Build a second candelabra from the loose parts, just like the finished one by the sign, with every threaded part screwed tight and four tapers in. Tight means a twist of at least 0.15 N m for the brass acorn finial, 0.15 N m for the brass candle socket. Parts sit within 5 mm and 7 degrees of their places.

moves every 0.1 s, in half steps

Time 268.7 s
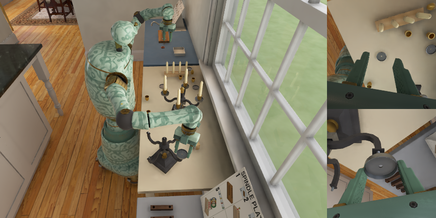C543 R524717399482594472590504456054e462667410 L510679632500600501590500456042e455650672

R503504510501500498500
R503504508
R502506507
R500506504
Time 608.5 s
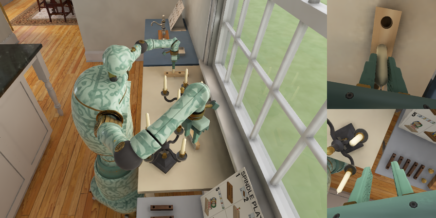C543 R528665381499600501561501421034e475642346 L525740635500600500503500600018e462675600

L498484499
L500466500
L500442500
L500420500
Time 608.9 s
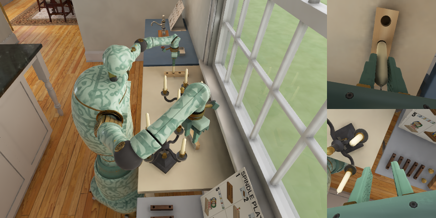C543 R528665381499600501561501421034e475642346 L525731635500600500503500600018e461673600

L500404500
L501396498499502502500
L501390498499506502500
L501388496499512502500
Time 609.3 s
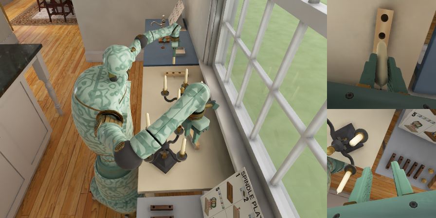C543 R528665381499600500561501421034e475642346 L525709635500600500506500600018e462665599

L503388493499516502500
L505390481501518503500
L510394468502520501500
L517402455500522500500
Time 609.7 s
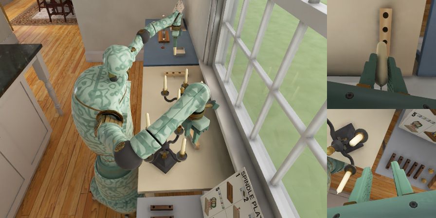C543 R528665381499600500561501421034e475642346 L527686630500600500520500598018e467654594

L523410440497524501500
L526420428499522502500
L529430419500522500500
L530442411500522500500
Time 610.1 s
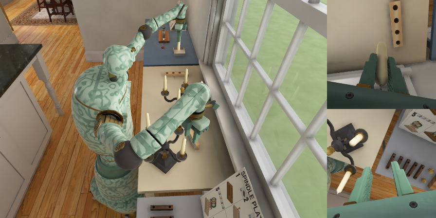C543 R528665381499600500561501421034e475642346 L533670615500600500536500593018e472644586

L531450405497522501500
L531458403497522501500
L531466398498522499500
L530474396498522499500
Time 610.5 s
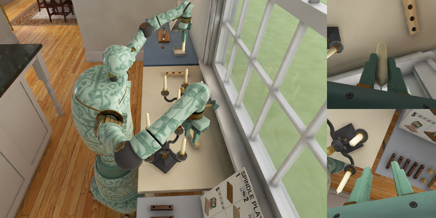C543 R528665381499600500561501421034e475642346 L539662593499600500550501586018e474637580

L528478395498522499500
L524484394498520499500
L523490391498522499500
L518496391497522501500
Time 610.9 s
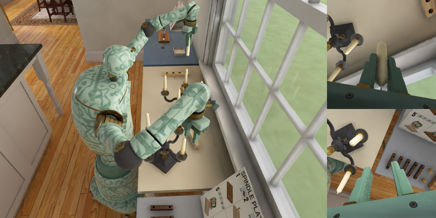C543 R528665381499600500561501421034e475642346 L544659570499600500564501577018e478634575

L517498391497522501500
L513498389498522499500
L508498390498522499500e528502472
L504498390498520499500
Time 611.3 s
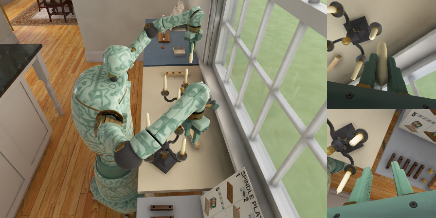C543 R528665381499600500561501421034e475642346 L547659547498600499575502566018e483633569

L502500389498520499500
L498498388498522499500
L494498388498522499500
L489498391498522499500
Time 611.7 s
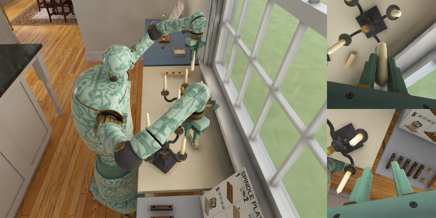C543 R528665381499600500561501421034e475642346 L546659523498600499585502553018e489632560

L484500391497522501500
L482500390497522501500
L478502391496522499500
L475504392496520499500e524506449
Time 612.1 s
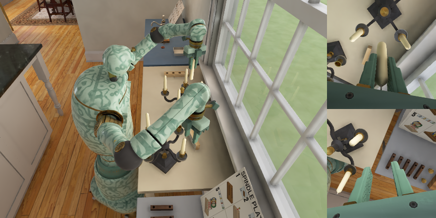C543 R528665381499600501561501421034e475642346 L542660500498600498592503538018e493632549

L473506393498520499500e524510445
L470508394498522499500
L468512393498522499500
L466516395498522499500
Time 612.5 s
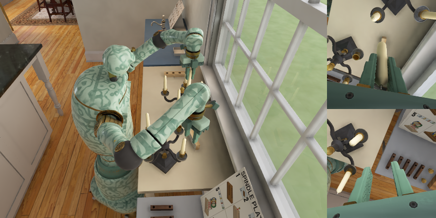C543 R528665381499600500561501421034e475642346 L535662477498600498597503523018e498633536

L464520398497522501500
L465526401497520501500
L467536403498520499500
L469550415498518499500
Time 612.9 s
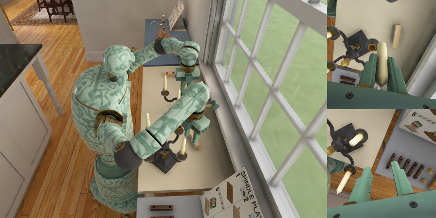C543 R528665381499600501561501421034e475642346 L528669456497600498600503508018e500636522

L474566430496514499500
L482580452498508499500e527556480
L489586472e529566496
L494576487e525556503
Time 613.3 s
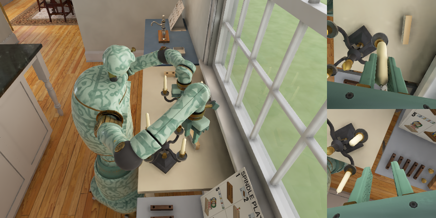C543 R528665381499600501561501421034e475642346 L524686447497600497600503503018e505647516

L497554497
L499530502
L499512502
L500502500
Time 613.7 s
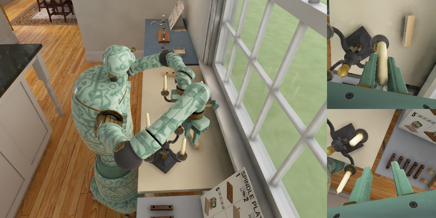C543 R528665381499600501561501421034e475642346 L524692447497600497600503503018e508652517

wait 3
L498500499
L499500497
L498502493
L497504492
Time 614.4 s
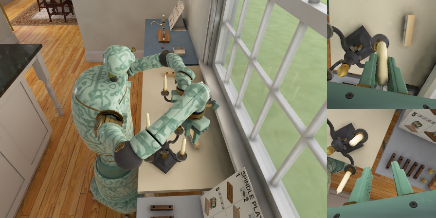C543 R528665381499600501561501421034e475642346 L524692446497600497600503503018e507652516

L497504490
L497504490
L499504491
L498506493
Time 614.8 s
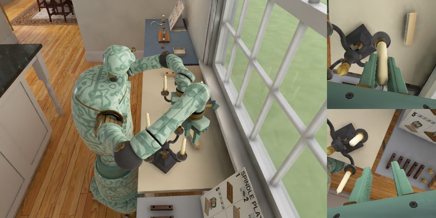C543 R528665381499600501561501421034e475642346 L524693444497600497600503503018e507653514

L498506495
L498508495
L497508497
L498510499
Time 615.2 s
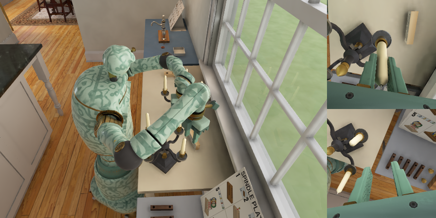C543 R528665381499600501561501421034e475642346 L523695443497600497600503503018e508654514

L498510499
L498510499
L498510499497502501500
L499510502497502503500
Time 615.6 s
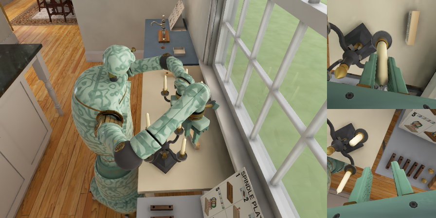C543 R528665381499600501561501421034e475642346 L523698442497600497600503502018e508656514

L499510502497500503500
L500510500497500503500
L500510500497500503500
L498510499497500503500
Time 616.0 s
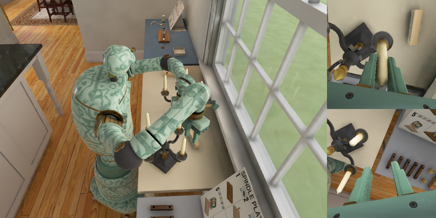C543 R528665381499600501561501421034e475642346 L524700442494600494600506502018e509658515

L497510501
L497510501
L498508499
L498506499
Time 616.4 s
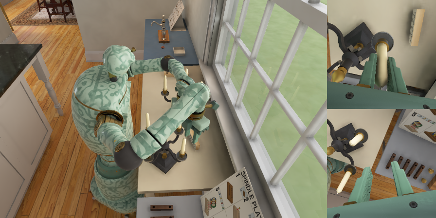C543 R528665381499600501561501421034e475642346 L523702442494600493600506502018e510660516

L498506499
L498506499499500502500
L500498500
L500498500500500500500
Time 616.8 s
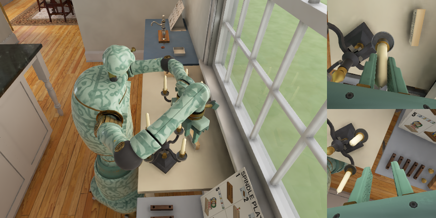C543 R528665381499600501561501421034e475642346 L523702442493600493600507502018e510660516

hold
hold
hold
hold
